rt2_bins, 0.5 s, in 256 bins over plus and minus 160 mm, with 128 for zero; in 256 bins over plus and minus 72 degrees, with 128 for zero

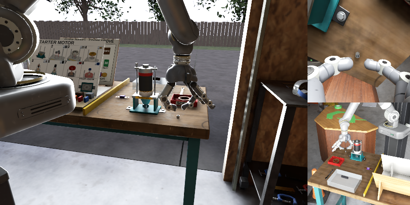R 510 -216 38, 0 0 -100, 75 -66 0, 20, tips 0 -23 158, 30 122 159, 0 21 160, -30 124 157. Base. Camera -167 -529 329, 79 50 -34, 54 -84 1

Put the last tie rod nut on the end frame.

0 128 128 107 128 128 127 221 128 128 128 128 128 128 128 128 128 128 128 128 128 128 128
